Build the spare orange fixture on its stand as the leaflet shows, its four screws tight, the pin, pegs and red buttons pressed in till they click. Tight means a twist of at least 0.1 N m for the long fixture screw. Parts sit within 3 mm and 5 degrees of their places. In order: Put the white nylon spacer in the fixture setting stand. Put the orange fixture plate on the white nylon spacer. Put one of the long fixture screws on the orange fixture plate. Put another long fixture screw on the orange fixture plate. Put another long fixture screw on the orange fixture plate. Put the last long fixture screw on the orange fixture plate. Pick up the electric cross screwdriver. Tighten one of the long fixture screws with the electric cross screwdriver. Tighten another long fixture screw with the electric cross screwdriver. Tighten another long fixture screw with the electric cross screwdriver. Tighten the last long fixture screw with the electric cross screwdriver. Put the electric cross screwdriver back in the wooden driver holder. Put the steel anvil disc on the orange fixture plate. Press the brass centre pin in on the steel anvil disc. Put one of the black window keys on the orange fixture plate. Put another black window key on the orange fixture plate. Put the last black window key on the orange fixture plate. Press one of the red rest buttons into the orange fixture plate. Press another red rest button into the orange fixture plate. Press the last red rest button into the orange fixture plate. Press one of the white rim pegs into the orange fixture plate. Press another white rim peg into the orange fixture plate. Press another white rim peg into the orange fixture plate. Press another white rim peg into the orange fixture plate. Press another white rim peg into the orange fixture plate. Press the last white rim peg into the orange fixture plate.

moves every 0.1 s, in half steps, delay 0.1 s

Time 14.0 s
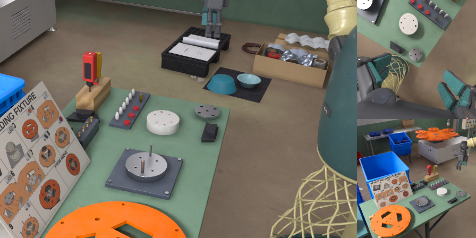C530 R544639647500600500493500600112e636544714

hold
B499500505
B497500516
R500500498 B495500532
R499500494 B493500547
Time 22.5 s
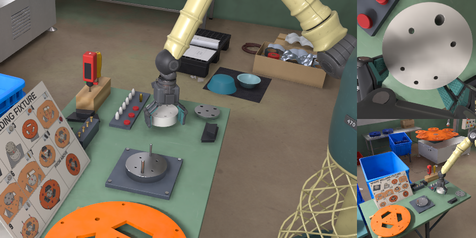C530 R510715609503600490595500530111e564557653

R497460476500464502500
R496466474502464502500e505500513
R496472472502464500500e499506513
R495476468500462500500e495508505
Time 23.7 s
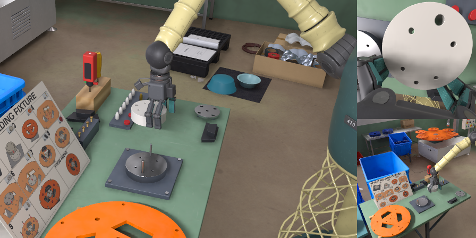C530 R507700590510599496535500594111e561562658

R495496466500460502500e482516485
R494496464500460502500e482516485
R494496464500460502500
R497496466500460502500
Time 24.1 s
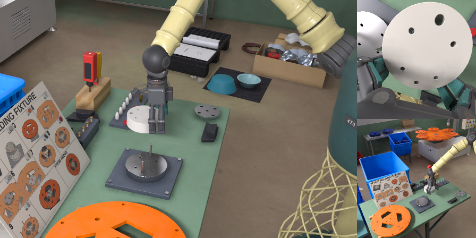C530 R505700582510599500504500600111e557566655

R494496464498460502500
R494496464498460502500
R494496464498460502500e484518485
R494496464500460502500
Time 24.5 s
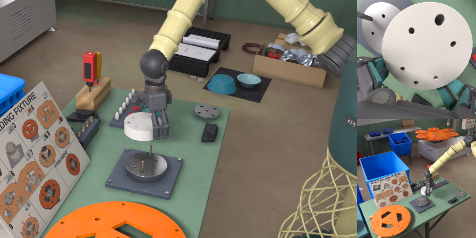C530 R503700574510599503469500595111e553570651

R494496464500460502500
R496496462498460502500
R495496460498460502500
R493496461498460502500e485518481
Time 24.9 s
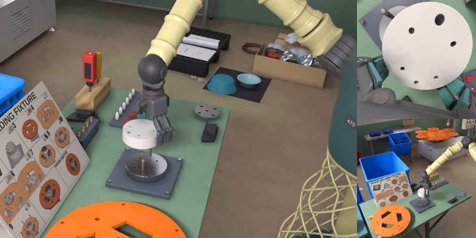C530 R502700566508599506444500583111e550573646

R493496461498460502500e484520481
R493496459498458502500e486518474
R492496455498458502500
R494496452498462502500
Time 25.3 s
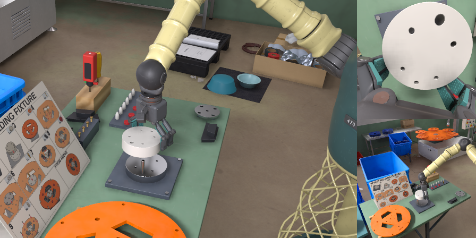C530 R500700558506600508421500561111e546577641

R492494455500466502500
R493496459500470500500
R493496461498474500500
R497496466498478500500e490516484
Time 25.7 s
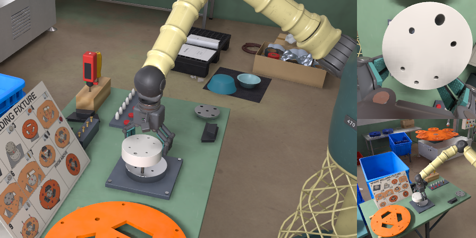C530 R498700547503599510406500533111e544580633

R496494472498484502500e491514488
R498498482498490502500e496506491
R497496488498494500500e499502494
Re500500500
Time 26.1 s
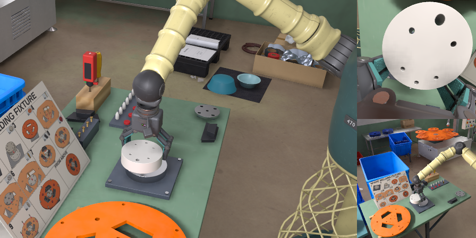C530 R497700541501599510402499520111e543582629

hold
hold
R502496500498500500500
hold
hold
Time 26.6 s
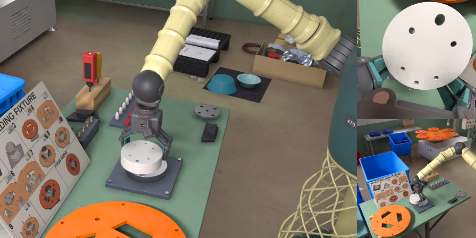C530 R497700540502600510402500519111e543582628

hold
R502496500
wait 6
R502496502
R503496505
R503496512498500500500
R504496518
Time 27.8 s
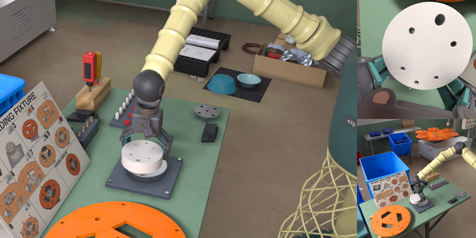C530 R497700541502600510402500519111e543582629

R507498523
R508498529498502500500
R507498533
R507496533498502498500
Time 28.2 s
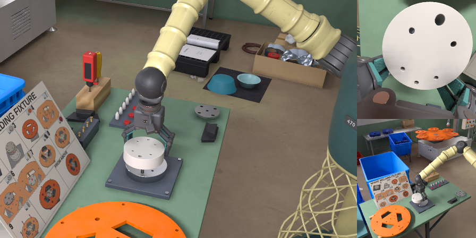C530 R498700547501600509402500520111e544581634

R507498533
R509498533498502500500
R509500531e503500534
R506500525e502504528
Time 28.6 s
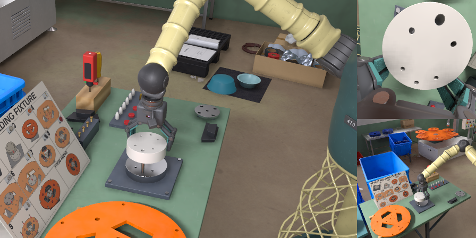C530 R500700554502600508402500522111e545580641

R504504518
R502506510
R503510503
R502516502
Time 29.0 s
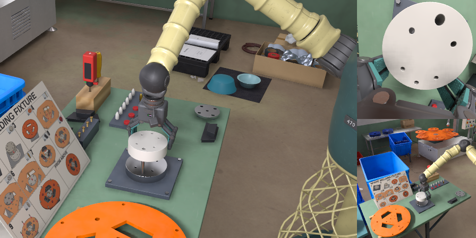C530 R501702558502600508402500522111e545580645

R502522500
R502530500
R502530500
R502528500e489518496
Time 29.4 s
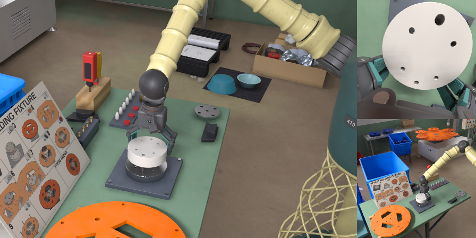C530 R501707558502600508402500521111e544582643

R502524500e491516498
R502518500e494512499
R502510500
R502504500
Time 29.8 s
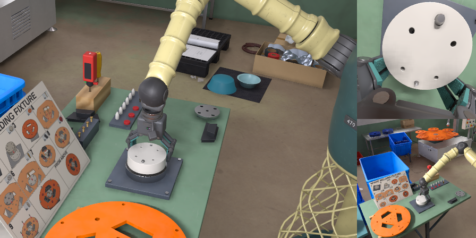C530 R501714558502600509402500521111e542586642

hold
hold
hold
R502498500500500500510
hold
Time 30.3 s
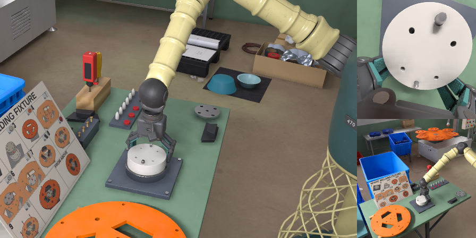C530 R501714558502600508402500521111e542586642

R503494503
R505486511
R505466513
R503442505
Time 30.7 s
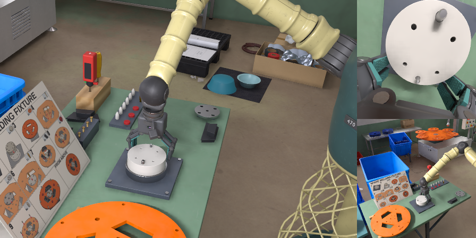C530 R501712559502600508402500522112e542585643

R502438498498512500500e518472516
R503454493498534500500e514478507
R500474492498548500500e511482493
R500484490498550500500e510482488
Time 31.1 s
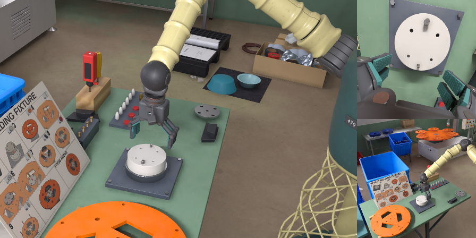C530 R501701559503600507407500538112e546579646

R500486490498548500500e509482486
R502486489498548500500e509482486
R501490487498548502500e509482484
R499492488498546502500
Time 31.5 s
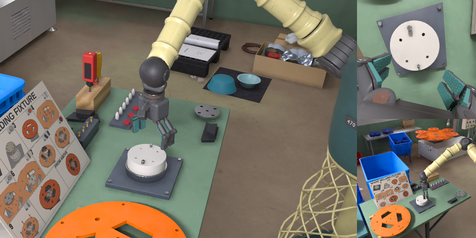C530 R501698557504600504428500570112e548575644

R499492488498542502500
R499492488498542500500
R502494489498540500500
R499496488498538502500e508484482
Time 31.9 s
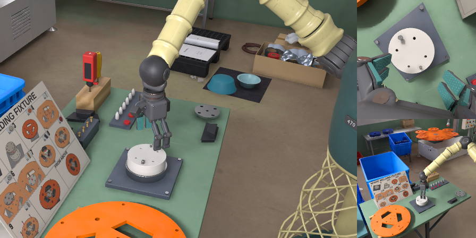C530 R501697555504600502452500588112e550571639

R500496490500536502500e508486480
R500496490500534502500e509486477
R501496487498532502500e510486479
R502496489498530502500e508486480
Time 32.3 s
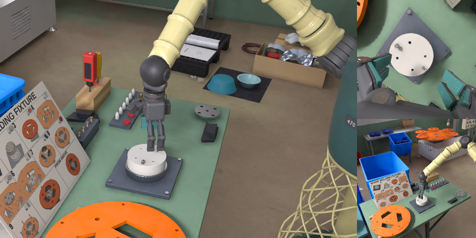C530 R501696552502600500482500598112e552568634

R500498492500528502500
R500498490500526500500
R499496488500524500500
R500496490500522502500
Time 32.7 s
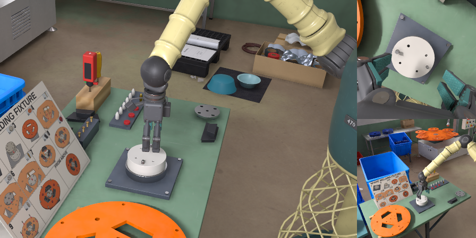C530 R501695550501600500503500600112e554565630

R500498492500520502500
R502496489500518502500
R500496490500514500500
R500496490500508500500
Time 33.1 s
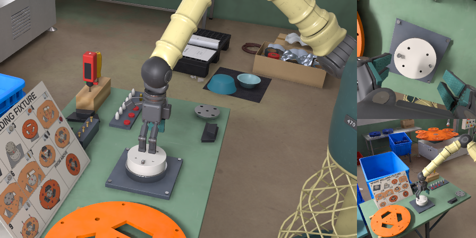C530 R501695547500600500518500598112e556562624

R500498490500504500500
R502498491500502500500
hold
hold
